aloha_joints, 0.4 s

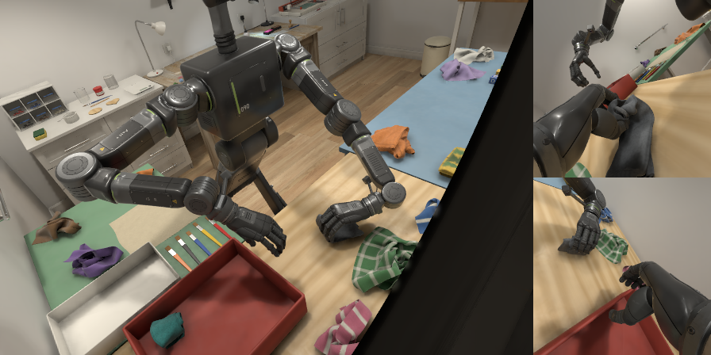R joints 60 83 -74 122 74 -39 7, 395 -295 968, 6 4 -100, 82 57 7, 60, tips 15 10 125, 21 85 126, 4 84 125, -13 85 122, -28 87 110. L joints 58 -3 -78 20 140 -89 -116, 421 -79 840, -33 -52 -79, 41 67 -62, 7, tips 16 -38 122, 21 -60 124, 4 -61 125, -13 -57 122, -28 -59 109. Torso joints 358. Base. Camera 843 -561 1619, -63 44 -64, 68 72 -17
[1.013, -0.059, -1.367, 0.343, 2.435, -1.561, -2.032, 0.07, 0.016, -0.038, 0.122, 0.021, -0.060, 0.124, 0.004, -0.061, 0.125, -0.013, -0.057, 0.122, -0.028, -0.059, 0.109, 1.040, 1.453, -1.291, 2.131, 1.297, -0.678, 0.125, 0.62, 0.015, 0.010, 0.125, 0.021, 0.085, 0.126, 0.004, 0.084, 0.125, -0.013, 0.085, 0.122, -0.028, 0.087, 0.110, 0.358, 0.000, 0.000, 0.000]

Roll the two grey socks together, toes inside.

[1.029, -0.001, -1.392, 0.466, 2.392, -1.491, -1.976, 0.22, 0.015, -0.028, 0.125, 0.021, -0.065, 0.126, 0.004, -0.065, 0.125, -0.013, -0.065, 0.122, -0.028, -0.067, 0.109, 1.040, 1.453, -1.291, 2.131, 1.297, -0.678, 0.125, 0.62, 0.015, 0.010, 0.125, 0.021, 0.085, 0.126, 0.004, 0.084, 0.126, -0.012, 0.084, 0.122, -0.028, 0.087, 0.110, 0.358, 0.000, 0.000, 0.000]
